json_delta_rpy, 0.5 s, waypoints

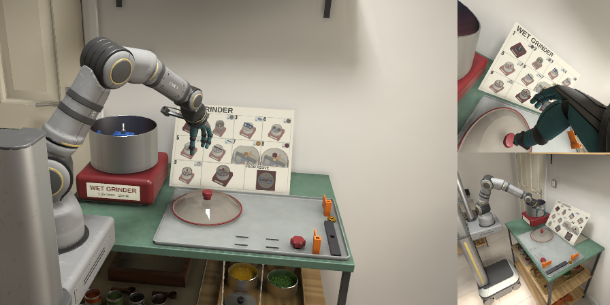R 498 -260 1009, 4 8 -100, 91 -41 0, 58, tips 13 4 105, 20 75 106, 6 75 106. Base. Camera -783 -438 1506, 93 6 -37, 8 -100 4

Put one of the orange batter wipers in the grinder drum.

{"arm": {"position": {"x": -88.9, "y": -179.5, "z": -62.7}, "rotation": {"roll": 5.3, "pitch": -2.4, "yaw": -32.4}, "grip": 0.72, "thumb": {"thumb_x": 0.0, "thumb_y": -0.6, "thumb_z": 0.0}, "index": {"index_x": 0.0, "index_y": 0.2, "index_z": 0.0}, "middle": {"middle_x": 0.0, "middle_y": 0.2, "middle_z": 0.0}}, "base": {"forward": 0.0, "left": 0.1, "turn_left": 0.0}}
